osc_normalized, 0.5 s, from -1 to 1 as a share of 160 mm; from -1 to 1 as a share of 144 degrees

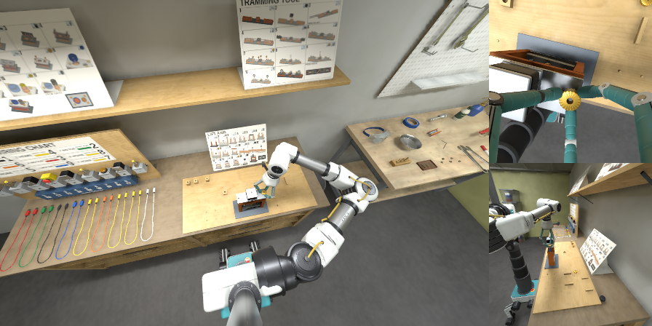R 372 -201 223, 0 12 -99, -30 -95 -11, 22, tips 0 -18 198, 15 7 198, -14 9 199. Base. Camera 52 -24 1075, 53 -11 -84, -21 -98 0

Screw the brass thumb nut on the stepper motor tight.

[0.002, 0.001, 0.000, 0.000, 0.006, -0.041, 0.92, 0.000, 0.000, 0.000, -0.003, 0.007, 0.004, 0.003, -0.007, 0.000, 0.000, 0.000, 0.000]
